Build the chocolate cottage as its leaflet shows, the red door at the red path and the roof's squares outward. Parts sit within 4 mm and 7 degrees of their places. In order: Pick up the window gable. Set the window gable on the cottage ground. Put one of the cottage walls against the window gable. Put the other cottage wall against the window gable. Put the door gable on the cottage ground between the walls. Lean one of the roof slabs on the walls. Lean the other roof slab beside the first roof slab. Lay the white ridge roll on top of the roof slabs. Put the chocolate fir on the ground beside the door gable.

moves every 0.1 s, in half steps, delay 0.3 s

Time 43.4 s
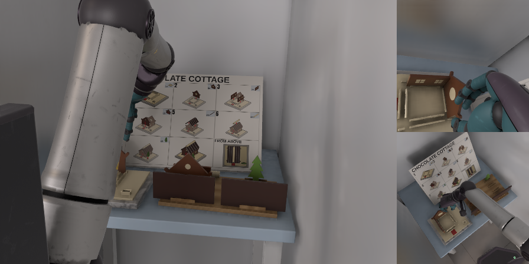C516 R456570487497600496431501572020t515529625i524564626m507565626r490540566l478539559e473497387

R577518497495550493500
R577518497496550495500
R577518497496550495500
R578518499496550495500
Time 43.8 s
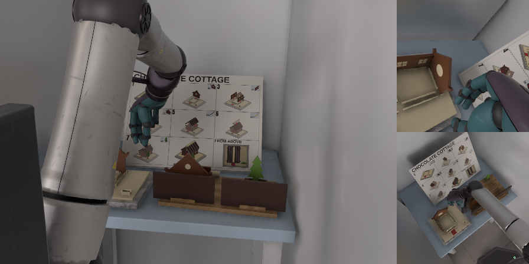C516 R469573487499600493453506588020t515529625i524564626m507565626r490540566l478539559e472496385

R578518499496550495500
R577518497495550493500
R573518497493550494500
R566518497494546496500
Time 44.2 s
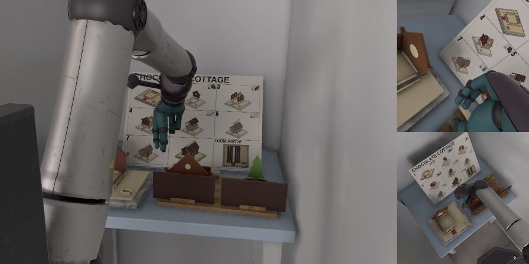C516 R482576487498600490481509598020t515529625i524564626m507565626r490540566l478539559e470495384

R558520499496542495500
R545522498498532494500
R527522497498522496500
R514516498
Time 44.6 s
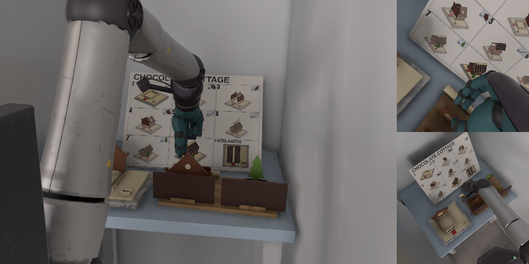C516 R492579487498599487505513599020t515529625i524564626m507565626r490540566l478539559e469496386

R506508498
hold
hold
R499498498500500500500
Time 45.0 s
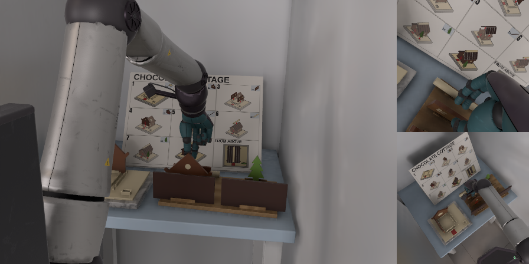C516 R497583487498599487518514597020t515529625i524564626m507565626r490540566l478539559e468497388

hold
R501500497
R502506499
R502514499
R500528500
R499538498t500506500i500494500m500494500
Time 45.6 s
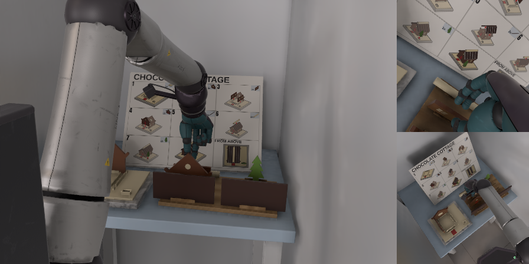C516 R497583487498599486518514597020t515529625i524564626m507565626r490540566l478539559e468497389

R499538498
R499530498t500506500i499493500m500494500
Rt500505500i499493500m500494500
Rt500505500i500493500m500494500
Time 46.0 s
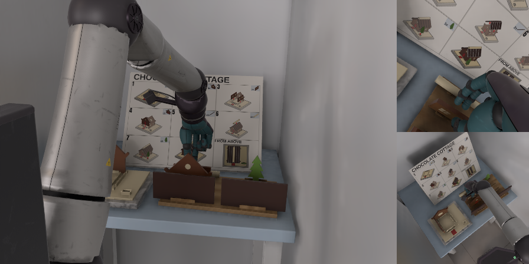C516 R497588487498599486518514597012t515533625i524560626m507561626r490540566l478539559e469498390

Rt500501500i500496500m500494500
Rt500505499i500496499m500498499
R501502497t501512496i498495498m499497498r500500499l501500499
Rt502519493i498493496m499495496r500500497l501500497
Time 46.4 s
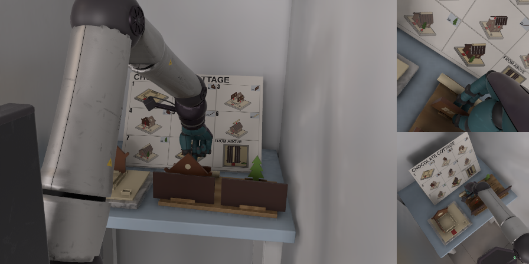C516 R497590487498599487518514597005t515535625i524555627m507556626r490540566l478539559e469498391

R501498497t502519493i498492496m499493496
R501490497i498491496r500500497
R497476497t502516494r500500497l501501498
R490458498500496500500l501501498
